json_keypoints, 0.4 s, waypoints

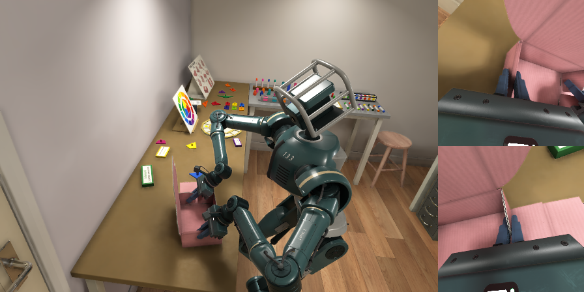R 476 -94 35, 70 4 -71, 4 -100 -1, 5. L 439 136 68, 60 -15 -79, 5 -97 23, 13. Base. Camera 494 873 916, -12 -84 -52, -99 11 5
{"right": {"points": [391.2, -98.8, 119.9, 475.2, -81.9, 35.0, 476.3, -106.8, 34.8]}, "left": {"points": [367.9, 154.1, 162.3, 440.3, 119.8, 71.4, 438.5, 151.6, 63.9]}, "base": [0.0, 0.0, 0.000]}

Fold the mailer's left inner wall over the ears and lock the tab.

{"right": {"points": [393.1, -99.2, 113.8, 471.5, -84.4, 23.5, 472.4, -105.8, 23.4]}, "left": {"points": [368.2, 155.1, 161.8, 440.7, 124.9, 70.5, 439.6, 144.2, 65.5]}, "base": [-0.2, -0.1, 0.000]}
